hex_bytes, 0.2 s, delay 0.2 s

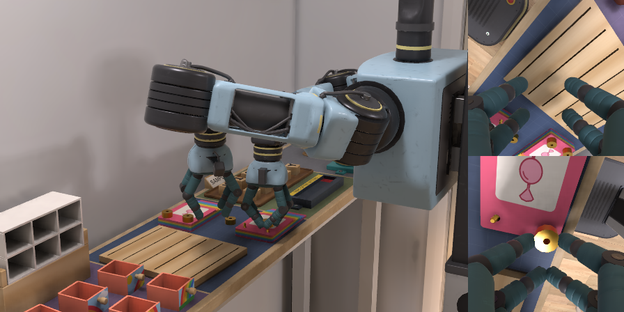R 62 586 1469, -3 100 -9, 97 1 -26, 19, tips 19 -17 131, 19 18 131, -19 6 127, -19 -6 127. L -50 515 1366, -1 100 8, -98 1 -22, 34, tips 19 25 131, 19 -25 131, -19 -25 131, -19 25 131. Base. Camera 1455, 0 29 96, 100 1 0

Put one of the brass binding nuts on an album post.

8087FE840800800800F72800800800800800800800800800800800800800800800800800800B14800800800800800800800800800800800800800800800
